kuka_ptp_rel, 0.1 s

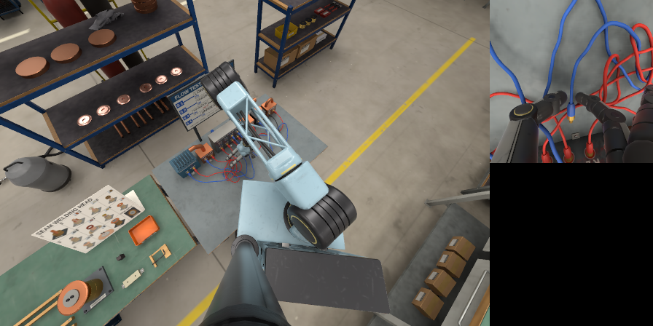R joints -42 77 -17 106 -84 -25 -4, 515 268 48, -8 12 -99, -59 80 14, 14, tips 0 -20 176, 30 125 157, 0 17 178, -30 125 157. Torso joints 899. Base. Head 5 68. Camera -3 209 1175, 38 4 -92, 9 -100 0

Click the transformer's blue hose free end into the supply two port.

PTP_REL {A1 -0.02, A2 0.02, A3 -0.01, A4 -0.20, A5 -0.35, A6 0.00, A7 0.41}
GRIP(11.7)
SET_middle({middle_x 0.0, middle_y -1.8, middle_z 0.0})
